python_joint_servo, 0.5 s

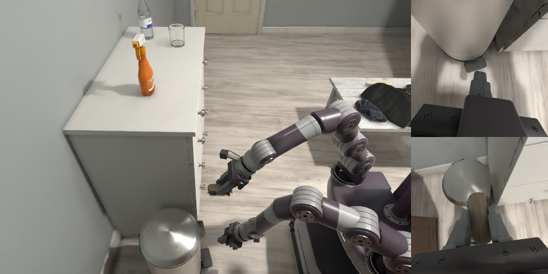R joints -21 36 -14 91 -18 36 -149, 608 -27 601, 57 2 -82, 2 -100 -1, 33. L joints -19 65 2 92 14 -15 -8, 594 16 260, 57 -13 -81, -22 -98 1, 0. Torso joints 167. Camera 638 537 1389, 3 -72 -69, -100 -3 -1
right.servo_j([-0.359, 0.624, -0.250, 1.581, -0.321, 0.622, -2.597])
right.gripper.move(0.033)
left.servo_j([-0.339, 1.141, 0.040, 1.601, 0.245, -0.268, -0.137])
left.gripper.move(0.000)
torso.move(0.167)

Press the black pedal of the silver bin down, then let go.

right.servo_j([-0.359, 0.624, -0.251, 1.574, -0.317, 0.629, -2.602])
right.gripper.move(0.023)
left.servo_j([-0.340, 1.134, 0.043, 1.604, 0.246, -0.267, -0.137])
torso.move(0.116)
